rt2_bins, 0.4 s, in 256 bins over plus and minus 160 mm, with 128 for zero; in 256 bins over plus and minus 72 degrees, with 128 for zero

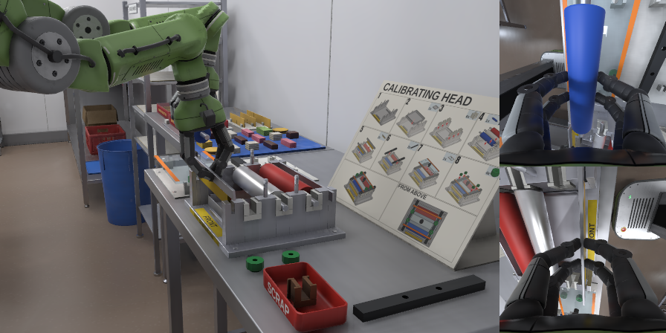R 388 -15 105, 19 0 -98, -98 1 -19, 0, tips 18 -7 146, 18 7 145, -18 7 145, -18 -7 146. L 437 284 139, -21 0 -98, 98 0 -21, 36, tips 19 26 146, 18 -26 146, -18 -26 146, -18 26 145. Base. Camera 98 -925 381, 36 89 -27, 93 -38 0

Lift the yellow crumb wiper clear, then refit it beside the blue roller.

0 132 100 154 128 136 128 255 128 128 128 128 128 128 128 128 128 128 128 128 127 107 128 128 128 128 212 128 128 128 128 128 128 128 128 128 128 128 128 128 128 128
